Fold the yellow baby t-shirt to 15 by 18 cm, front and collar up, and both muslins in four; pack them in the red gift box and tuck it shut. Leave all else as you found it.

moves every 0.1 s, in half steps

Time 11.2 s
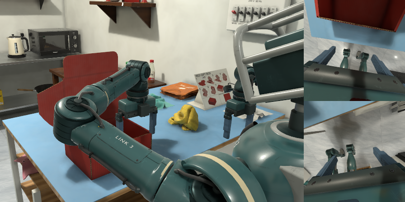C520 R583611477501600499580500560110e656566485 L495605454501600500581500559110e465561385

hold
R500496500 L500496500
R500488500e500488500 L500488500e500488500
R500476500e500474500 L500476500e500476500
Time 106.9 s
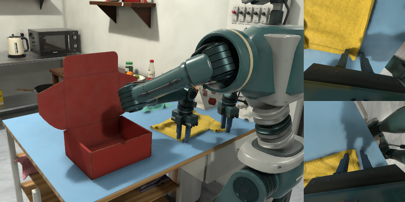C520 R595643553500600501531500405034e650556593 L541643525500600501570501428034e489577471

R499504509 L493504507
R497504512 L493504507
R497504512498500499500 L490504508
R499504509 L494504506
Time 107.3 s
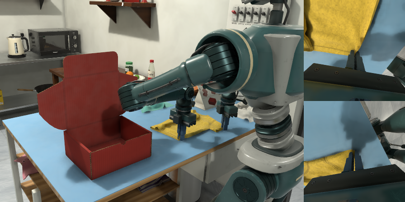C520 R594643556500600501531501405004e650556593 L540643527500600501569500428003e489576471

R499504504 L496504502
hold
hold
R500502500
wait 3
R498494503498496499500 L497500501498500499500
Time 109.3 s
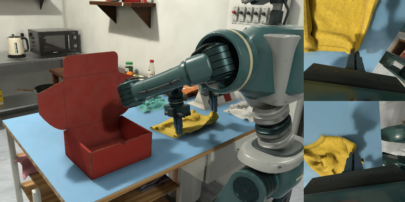C520 R582624568515598485561479423003e641545595 L537637529516598485569478431003e488574474

R472490527491478496500 L494496506492500490500
R471496526491478496500 L494498506491498492500
R471500526488480497500 L494500506491498492500
R472506527488482497500 L493500507491498492500
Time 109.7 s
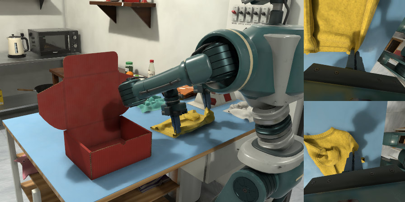C520 R575623574521596479571471436003e633546595 L536636530523595479568469434003e489574475

R471510529488482497500 L494500506491498492500
R470512528488482497500 L494502506491500492500
R471514526488482497500 L494504506491500492500
R475516524488482497500 L494502506491498492500
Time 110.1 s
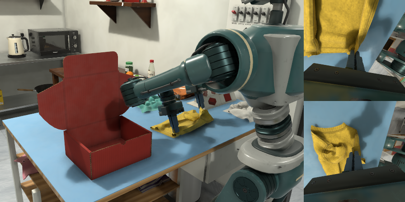C520 R569626580527593473578463450003e624549593 L535637531529592473566460436003e490574477

R476518525489482498500 L494502506491498492500
R477522523489482498500 L494504506493498493500
R478526522489484498500 L494506506493498493500
R480530520489486498500 L494508506493500493500
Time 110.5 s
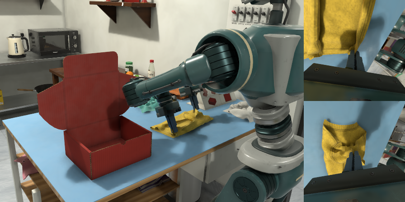C520 R564630585532590469583458463003e614554589 L533637532534589468565453440003e492575480

R483532518489486498500 L494508506493500493500
R486528514491488499500 L495506504493498496500
R489522509493492500500 L496506502497498498500
L497504501498500499500
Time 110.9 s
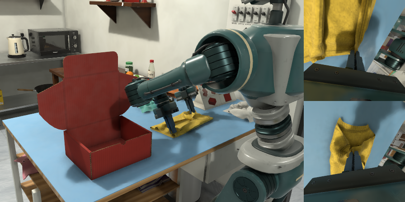C520 R560636589536587466585454474003e605560584 L532639533538585464563448443003e494576482

R499504502500498500500
hold
R500500500 L500500500
hold
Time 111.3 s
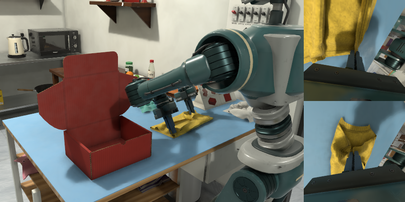C520 R560637589536586465585454475003e604560584 L532639534538585464563447443003e494576482

R497502505497498498500 L499500502498500496500
R493502507495496497500 L499500504494500494500
R493502503495498497500
hold
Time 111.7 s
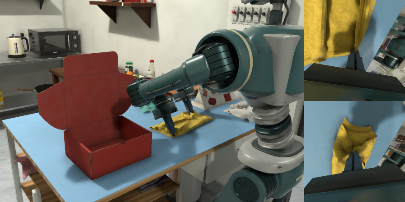C520 R559637590539585463585452478003e600562581 L532639534541583461561444444003e495576483

hold
hold
hold
R500496500500500500513 L498496499500498500513
R500494500 L498494499
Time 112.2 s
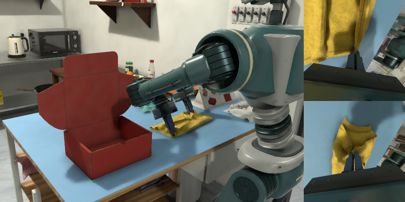C520 R559637590539585463585452478009e600561581 L532639534541583462562444444007e495576483

L499496502500500500500
hold
hold
hold
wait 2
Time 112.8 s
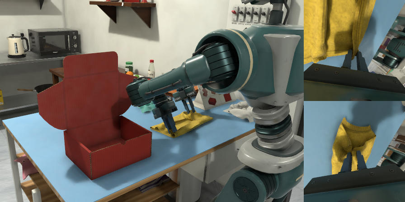C520 R559636590539585463585452478016e600561581 L532638534541583462562444444016e495576483

R490500508 L493500510502500501500
R482498517 L485498519504500505500
R477494521502498501500 L483494522509500508500
R477488523504496505500 L486490522512500511500
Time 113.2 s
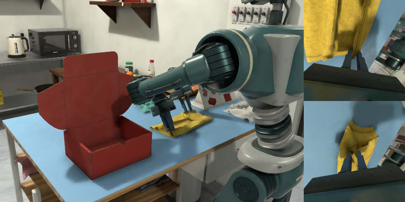C520 R555635594538585464586453479016e593562576 L529638538537586466564450442016e495575484

R483476525507492512500 L490484515513500513500
R492466523509488518500 L496476509513500516500
R500458522510486521500 L500470507515500517500e479474491
R504450522512484522500 L502464508517500518500
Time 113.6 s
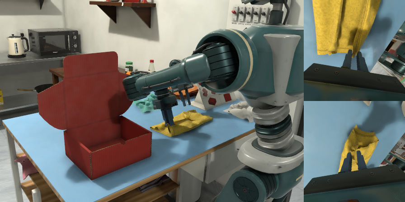C520 R553627599529592474593466484016e601555583 L528632540526594476569465437016e492570483

R507454522510482521500 L498462506515500517500
R511468517508478517500 L498464503513500513500
R512478515506472513500e538470518 L500466500511500509500
R513480513504470512500 L502468494507502507500
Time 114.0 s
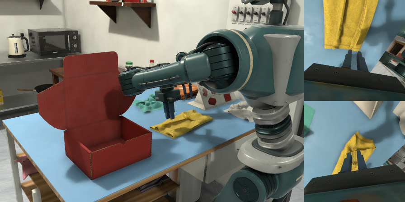C520 R556620603521596484598479501016e612547590 L528624541516598485572478434016e488566481

R514480512504470512500 L502470487507502507500
R517482511504470512500 L502472482506500506500
R518484509503470509500 L503470478506500506500
R516486508503468509500 L505470474506500506500
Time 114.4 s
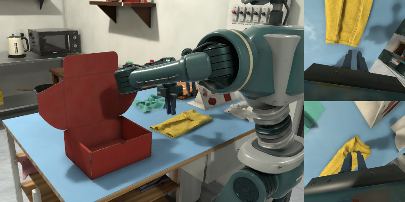C520 R560617605516598491596487524016e620543593 L528617537511599490573485433016e485563477

R518486509504468512500 L504472469506500506500
R522486507504470512500 L504474464506502506500
R523488505503470509500 L505474463506502506500
R522490503503470509500 L506474458506500506500
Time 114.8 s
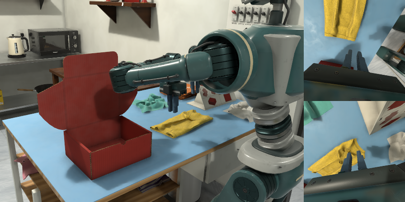C520 R564614606509600496589494546016e629541595 L530611529506600495573492432016e482560472

R525494502505468511500 L507476454506500509500
R526496500505468511500 L506476451506500509500
R524496499503474509500 L505480456504500505500
R520498499500480507500 L503486466503502502500
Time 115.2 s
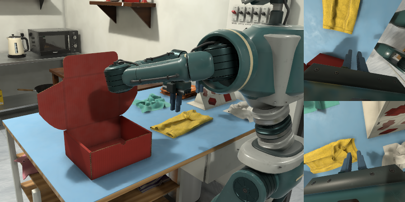C520 R569613606502600500578498563016e640540595 L531606520501600499573499432016e479558465

R513500499499488504500 L502494479
L501498491
hold
hold
R500502500501500498520 L498500499
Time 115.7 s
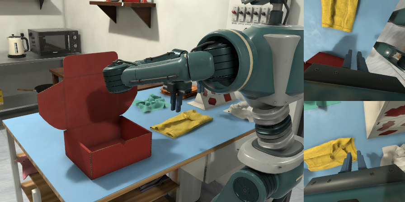C520 R571613606500600500574500567016e643540595 L531606517501600500573499431016e478558463

R501506498 L493496493499498502500
R501514496500498500500 L485490483
R503524492 L474482473500496500500
R504528491500496500500 L466478465500494500500
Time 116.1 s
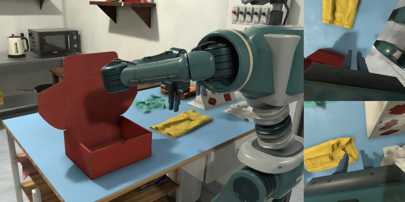C520 R571615605500600500574500568036e642542595 L528604514500600499573500432016e477556458

R504530491500496500500 L463478461500494500500
R504532491500496500500 L462478460500494500500
R506532492500494500500 L463478461500494500500
R504532491 L463478461500494500500e498474438
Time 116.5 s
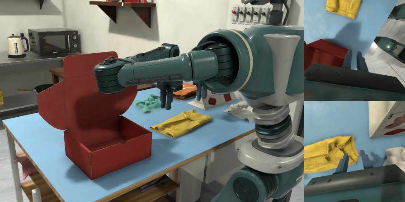C520 R572623603500600500571500570036e642545595 L519598505500600500577500436016e475552444

R503534492500496500500 L463478461500494500500
R503532495500496500500 L463478461500494500500
R503532495500496500500 L463478461499494502500
R502532497 L463476461499494502500
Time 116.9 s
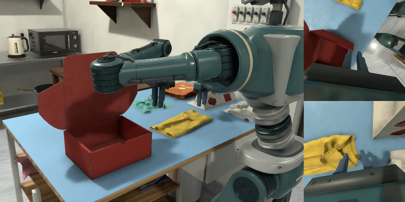C520 R573630601500600500569500572036e642548595 L511593496500600500580500440016e476547430

R502534497500498500500 L463478461500494500500
R504534498e491510499 L462478463500494500500
R504532498 L463478461498496499500
R502530497 L464478464498496499500
